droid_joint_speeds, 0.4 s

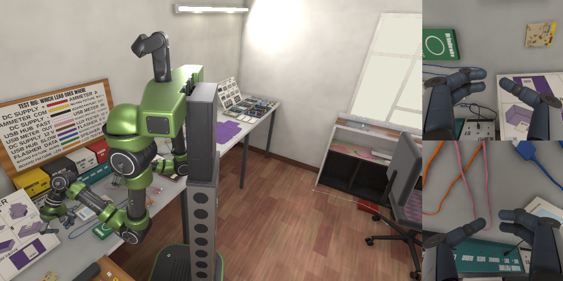R joints -23 -12 125 -44 -107 -79, 416 -170 857, 29 4 -96, -5 100 3, 19, tips 0 -19 130, 12 17 131, -12 17 131. L joints -10 2 125 -37 -104 -131, 470 221 926, 0 0 -100, 56 83 0, 20, tips 0 19 129, 12 -18 131, -12 -18 131. Torso joints 608. Base. Camera -219 797 1757, 8 -86 -50, -99 -11 2

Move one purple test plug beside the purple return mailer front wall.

[0.01, 0.02, -0.02, 0.01, 0.01, -0.01, 0.85, 0.000, 0.000, 0.000, 0.000, 0.000, 0.000, 0.000, 0.000, 0.000, 0.00, 0.02, -0.03, 0.00, 0.01, 0.00, 0.84, 0.000, 0.000, 0.000, 0.000, 0.000, 0.000, 0.000, 0.000, 0.000, 0.000, -0.271, -0.005, -0.073]
